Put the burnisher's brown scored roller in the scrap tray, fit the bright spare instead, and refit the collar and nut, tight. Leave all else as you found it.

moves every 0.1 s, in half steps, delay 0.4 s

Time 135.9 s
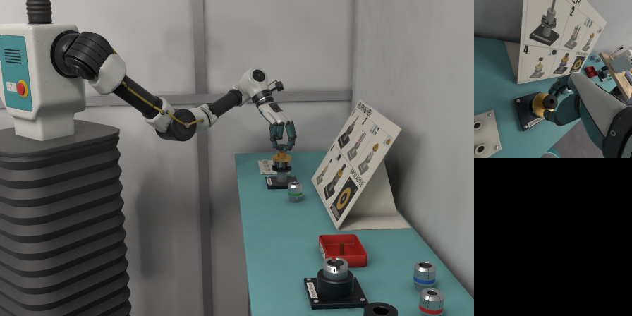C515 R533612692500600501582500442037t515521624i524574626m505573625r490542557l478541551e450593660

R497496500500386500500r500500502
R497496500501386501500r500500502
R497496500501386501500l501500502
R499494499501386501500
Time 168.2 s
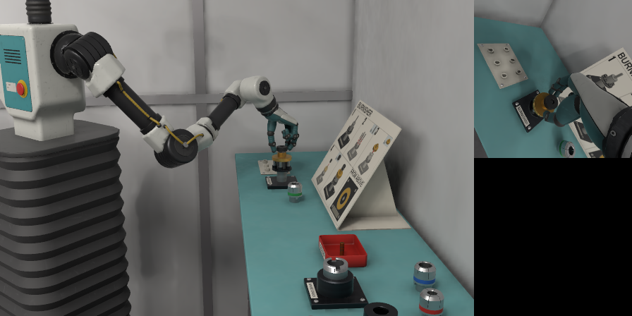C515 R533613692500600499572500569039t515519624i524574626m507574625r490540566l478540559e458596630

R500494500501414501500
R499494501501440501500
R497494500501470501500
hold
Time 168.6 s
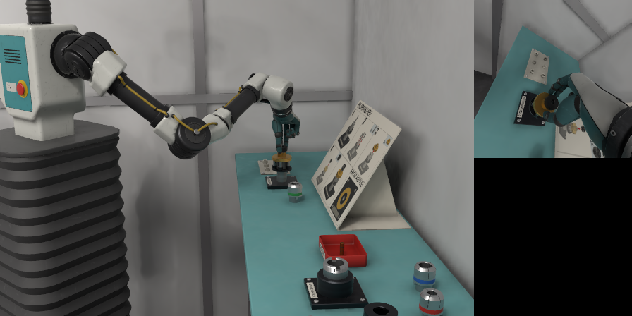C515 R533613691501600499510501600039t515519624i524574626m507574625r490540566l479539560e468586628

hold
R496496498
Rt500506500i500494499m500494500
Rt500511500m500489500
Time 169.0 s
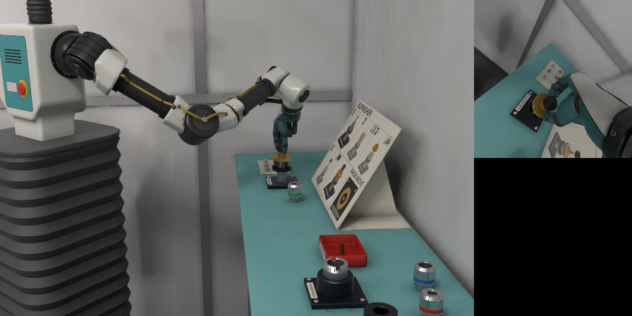C515 R533613692500600500483500598039t515519624i524574626m507574625r490540566l479539560e471581633

Rt500507500i500494500
Rt500499500i500496500m499500500
Rt500502499i500501500m500498499
R497498497500506500500t502520494i499494498m499490496r500500499l500500499
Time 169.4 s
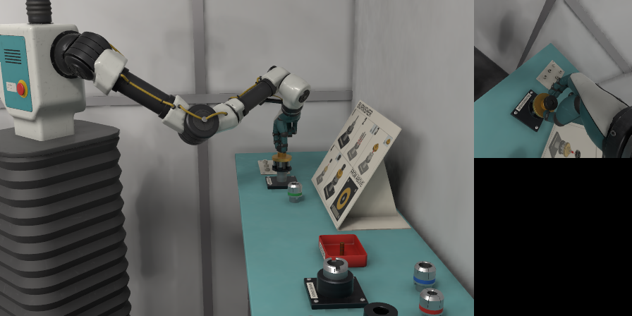C515 R533613692500600500483500599030t515524625i524569625m507569625r490540566l479539560e471581633

R497496497500514500500t504536487i498486495m499483493r500500497l500500497
R496496498500532500500t504540483i498482494m499480491l501500497
R497496500500550500500t503535486i498483495m499480492r500500497
R497496500500566500500t503531488i498485496m500482493r500500497l501501497
R497496500500572500500
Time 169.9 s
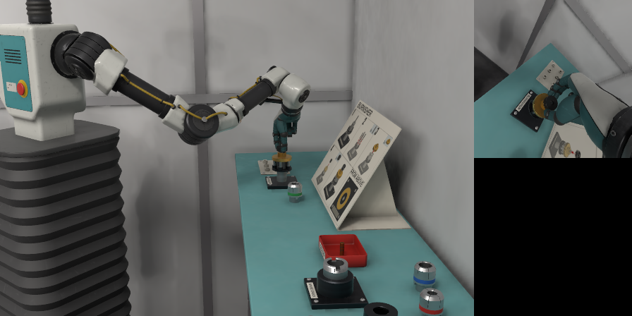C515 R533613692500600500485500599027t515526624i524568625m506568625r490540565l479539559e471582632

R497496500500576497500t503533487i498485495m500481492r499500497l500500498
R497496500499576499500t503531488m499482493r499500497l500500498
R497496500500578500500t502529489i498487496m499483493l500500498
R497496500500578500500t502528490r500501498l500501498
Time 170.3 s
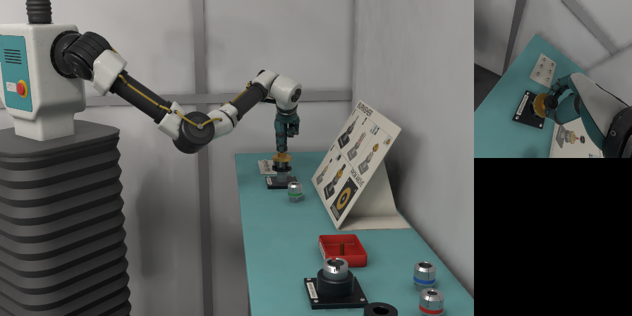C515 R533613692500600500520500598025t515527624i524567625m506568625r491540561l480540555e466588625

R497496500500578500500i497488496r500501498
R497496500499576499500
R496496498499578499500t503527491m498484494r500501499l500501499
R496496498499578499500
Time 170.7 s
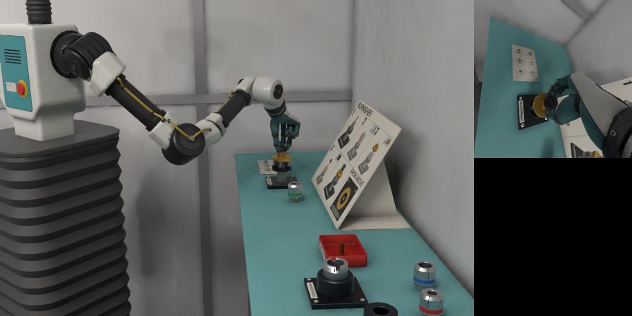C515 R533613692500600500566500575025t515527624i525567625m507568626r490540558l479540553e459595628

R496496498500578500500t504529489i498486496m499482493r500502499
R496496498499576501500t504533487i498484495m499480492
R496496498497576500500t506537483i498482494m499478490
R496496498497576500500t507539482i497481493m498477489
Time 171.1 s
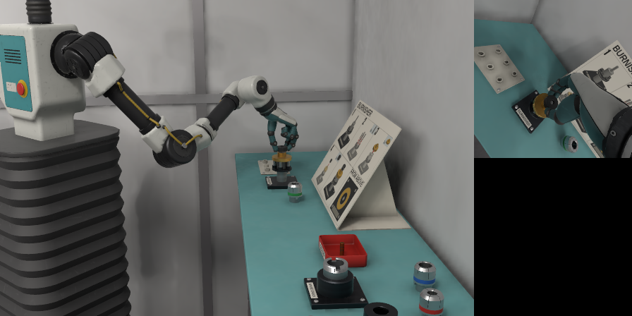C515 R533613692500600501595500532025t515527624i523567625m507568626r490541557l478541552e452599640

R496496496499578499500i497482494
R496496496500580500500t510538483i497483494
R496496496499580501500t512536484
R495496494499576501500t514535485i497485495m500477490
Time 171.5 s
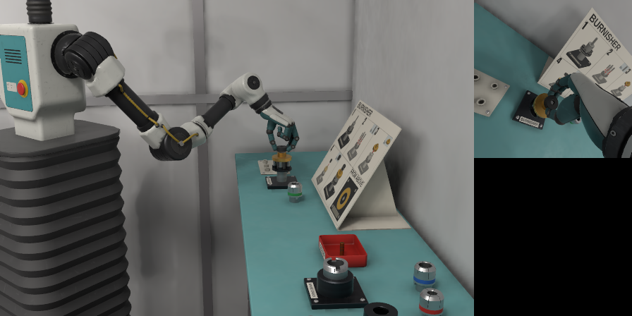C515 R533613692500600500598500482025t512528624i524566625m507569626r490543556l478541551e449597654

R495496494499568501500t516533486i496486495m500478490
R493494496499554501500t518531488i496487496m499479491
R493494496499534501500t520530489i496489496m497480492
Rt521528490
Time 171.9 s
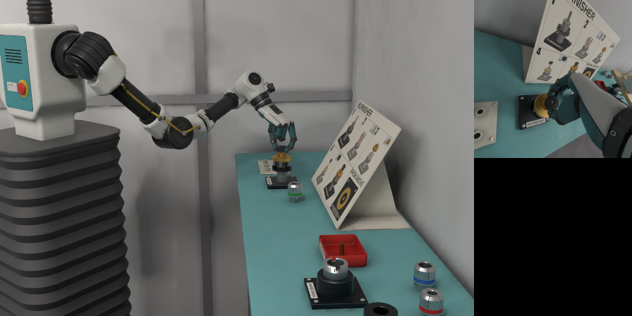C515 R533613693501600501577500436023t507529623i525564624m506569626r490543556l478541551e452589665

Rt522527490i496490496m497480492
R492496494500504503500t523526491i496490497m497481492
Rt522525492i496490497
Rt521526490
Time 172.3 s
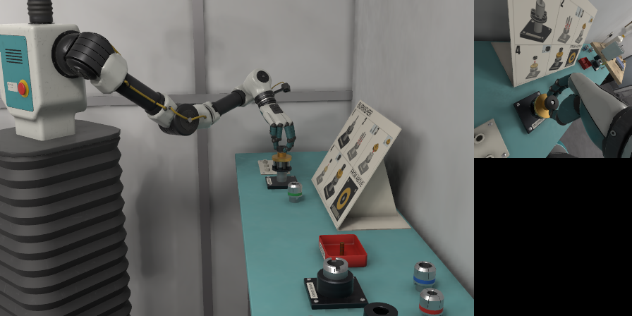C515 R534613693501600500555499416023t505529623i526564624m508569626r490543556l478541551e454583669

Rt510514497i498494498m500490497
Rt498500500i500499500m501500500
Rt498498500i500502500m501502500
Rt499496500i500504500m500504500
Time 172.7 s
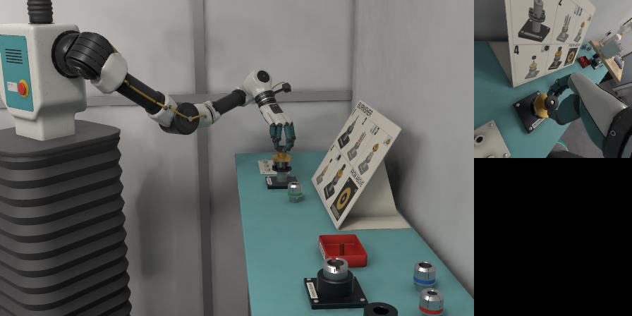C515 R534613693501600500555499416024t509528624i526565625m506569626r490543556l478541551e454583669

Rt502489500i500510500m500510500r500499502l500499501
Rt505488500i498514500m500508499r500497503l500499504
Rt506492500i498510500m500504499r500498506l500499503
Rt505497500i498502500r500499504l501499505
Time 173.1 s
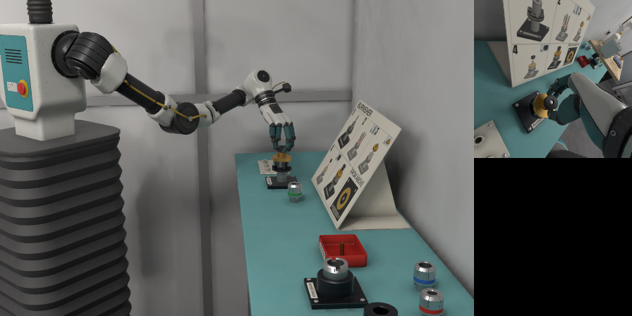C515 R533613692501600500554499416029t507526624i526568625m507572626r490543556l478541551e454583669

R497496500l501499504
Rr500500502l501499504
Rt501501500m499500500r500500502l500500502
Rr500500502l500500502
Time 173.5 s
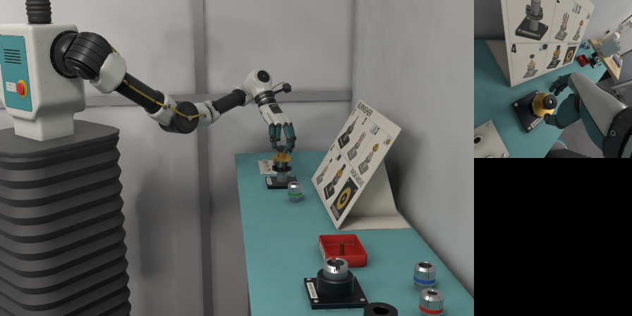C515 R533613692500600500553500415049t513515624i525580625m507579625r490540561l478540555e454582669

Rr500500502l500500501
Rr500500502
hold
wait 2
R497496500
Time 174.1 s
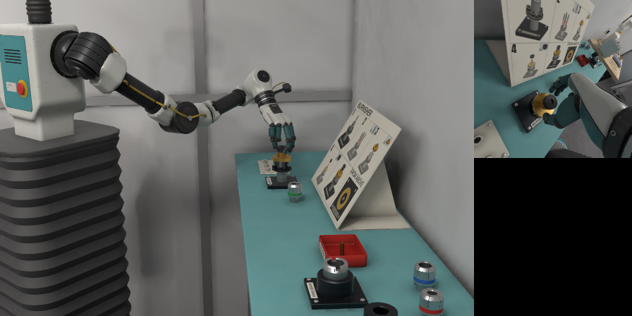C515 R533613692500600500553500415048t514515624i524578625m506579625r490540566l479539560e454583669

R500496500
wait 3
R496484498501490499500t501494500i499506500m500506500
R494470500503478497500t501487500i499513500m500512500
R490456501513470488500
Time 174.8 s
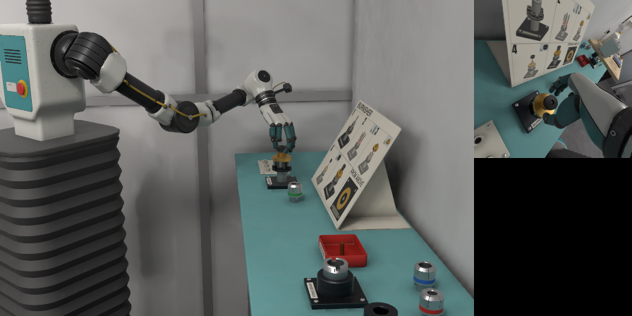C515 R533613692500600500553500415048t514515624i524578625m506579625r490540566l479539560e455582669

R483452502525470480500
R471452513536470471500
R459452530544472465500
R448458549546472462500
R439460560548474460500
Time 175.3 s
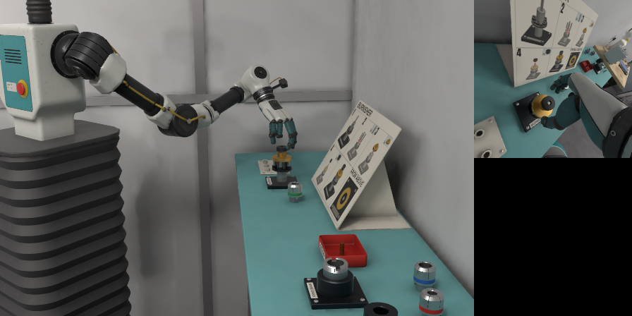C515 R533607693505600506565501424071t515504624i523590625m506590625r490540566l479539560e452589664

R439464563548476460500
R445466555548476463500
R459472541541480470500
R471478527532484478500
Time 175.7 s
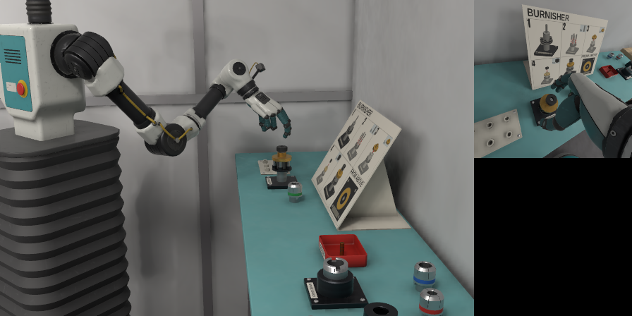C515 R526599700523590536579504439073t515503624i523591625m506591625r490540566l479539560e439601658

R484486515519492488500
R493492507509496495500
R497496503
hold
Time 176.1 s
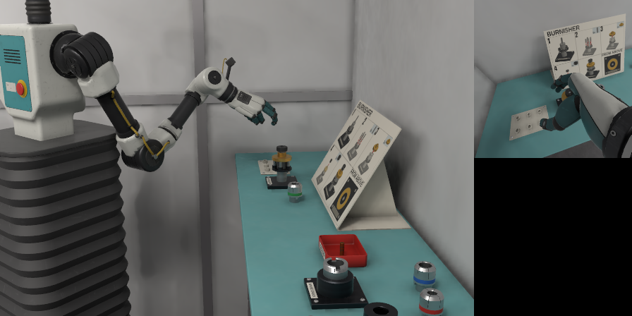C515 R517592711534569564588501452073t515503624i523591625m506591625r490540566l479539560e426608653

hold
hold
hold
hold
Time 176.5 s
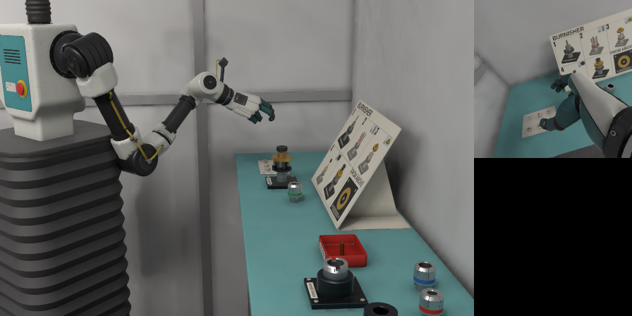C515 R516591713535564569589500454073t515503624i523591625m506591625r490540566l479539560e425609653

hold
hold
hold
hold
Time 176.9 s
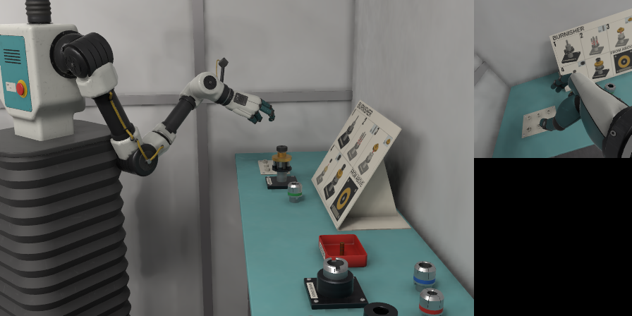C515 R516591713535564568589500454073t515503624i523591625m506591625r490540566l479539560e425609653

hold
hold
hold
hold
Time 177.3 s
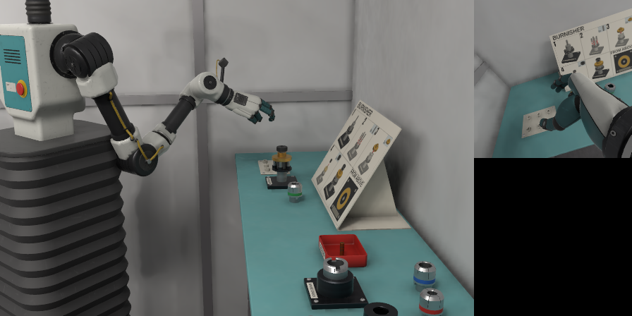C515 R516591713535564568589500454073t515503624i523591625m506591625r490540566l479539560e425609653

done
